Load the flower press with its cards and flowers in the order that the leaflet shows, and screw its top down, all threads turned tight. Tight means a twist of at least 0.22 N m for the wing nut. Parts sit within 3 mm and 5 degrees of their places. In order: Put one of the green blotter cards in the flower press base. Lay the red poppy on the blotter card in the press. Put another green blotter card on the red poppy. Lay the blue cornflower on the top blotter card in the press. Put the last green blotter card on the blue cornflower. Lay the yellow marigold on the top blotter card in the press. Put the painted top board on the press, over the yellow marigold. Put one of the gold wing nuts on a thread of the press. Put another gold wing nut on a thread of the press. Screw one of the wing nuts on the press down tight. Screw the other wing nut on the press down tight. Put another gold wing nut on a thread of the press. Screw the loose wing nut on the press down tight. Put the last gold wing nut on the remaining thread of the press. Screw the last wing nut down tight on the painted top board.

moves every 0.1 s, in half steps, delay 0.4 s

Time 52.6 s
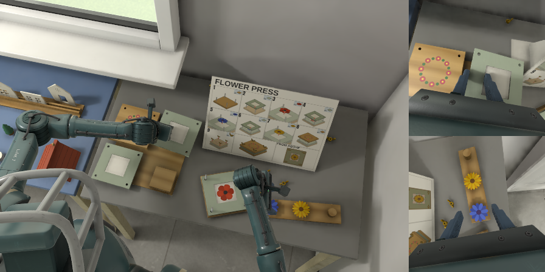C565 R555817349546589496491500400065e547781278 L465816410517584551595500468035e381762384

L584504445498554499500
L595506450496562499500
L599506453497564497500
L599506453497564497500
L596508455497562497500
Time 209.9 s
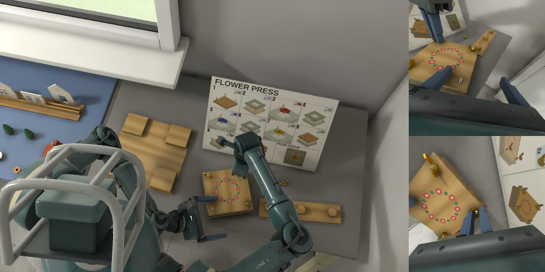C565 R532825377501600499532501595014e556764306 L514825338585547522524503403110e423789386

R500494500 L499458531496502501500
R500490500 L493464550497506501500
R506484500 L491478575498508499500
R515476498500500500507 L489490593498510499500
R534474492500496500500 L488498605500510500500
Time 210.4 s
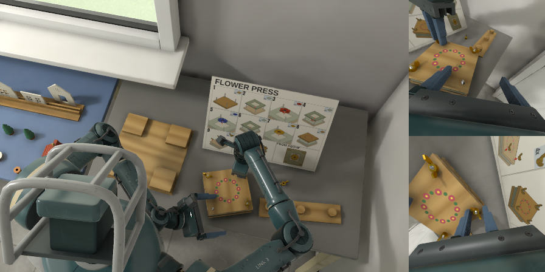C565 R532825377501600499533501595026e556764306 L513821340584550521524500403110e423787388

R557476486500490500500 L485502607500510500500
R581486484501478503500 L487508601500510500500
R596494482501468503500 L489512589500508500500
R601502479499462502500 L492520567500506500500
R598504481500462500500 L492528544500504500500
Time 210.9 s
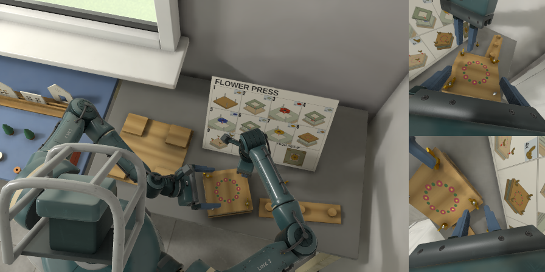C565 R539819375501600499529501596033e559761303 L509817365586550513515499401110e405770402

R583516484502462501500 L497526522
R559528487502460501500 L500520508
R534540492500460500500e500504500 L500512500
R513544498500460500500 L501506498
R504536501500466500500
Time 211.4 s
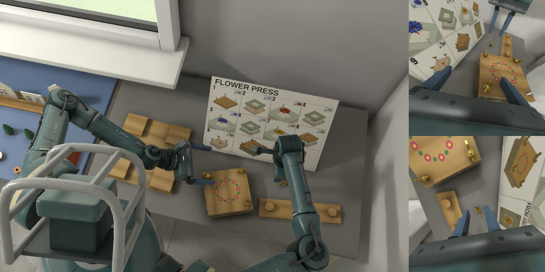C565 R562818372500600500501500600033e564759296 L507822381586550508510499401110e397765404

R500528500500478500500
R500514500501488498500 L500500500
R498506499
hold
hold
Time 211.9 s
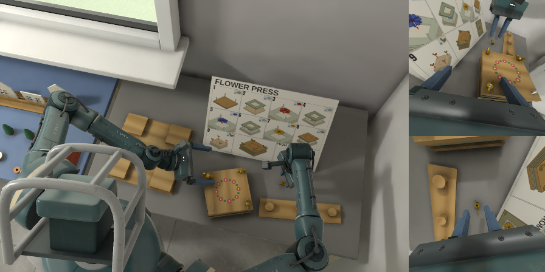C565 R568829370499600500467500594033e563761296 L507824381586550508510499401110e396767403

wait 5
R500504500500500500489
R500510500
R500518500500498500500
R501524498
R501524498500498500500
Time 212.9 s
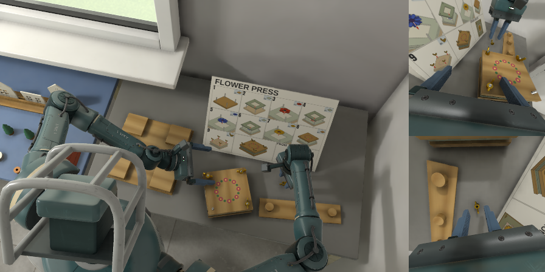C565 R568829370500600500465500594033e563761296 L507824381586550508510499401110e396767403

R500522500
R499516502
R500512500500500500487
R500506500
hold
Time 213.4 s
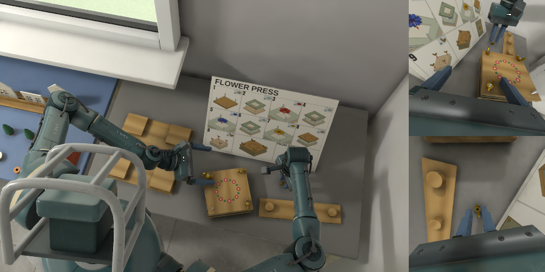C565 R568834370500600500464500593022e562763296 L507824381586550508510499401110e396767403

R500502500
hold
hold
R500494500
R500484500
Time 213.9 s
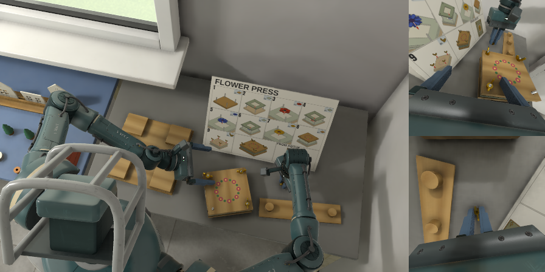C565 R568837370500600500464500593012e562764297 L507824381586550508510499401110e397767403

R496466499 L500504500
R490454497500498500500 L500508500
R483448495500482500500 L500510500
R476448490499462502500e515472486 L500512500
R466450487499432502500e515470486 L497516501501502503500
R463456484499408502500e514474483 L497518503
R457466482499394502500e511482485 L497520503
